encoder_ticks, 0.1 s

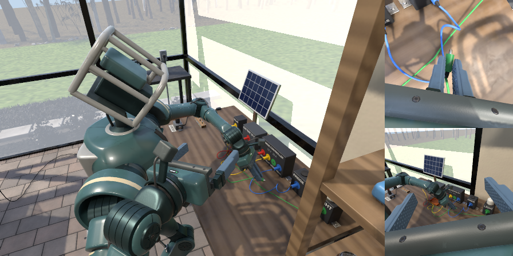R joints 15 68 49 139 -54 60 -5, 273 -206 1283, 52 85 -7, 84 -50 18, 110. L joints 68 49 -79 118 -129 64 48, 493 121 894, 51 -29 -81, -42 -90 6, 13. Torso joints 363. Base. Camera 265 -578 1575, -4 85 -52, 100 1 -6
2221,2819,2601,3634,1432,2732,1992,110,2818,2606,1154,3389,583,2776,2596,13,363,0,0,2048

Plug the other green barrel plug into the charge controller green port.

2221,2818,2601,3634,1432,2732,1992,110,2809,2642,1169,3398,558,2797,2682,0,364,0,0,2048
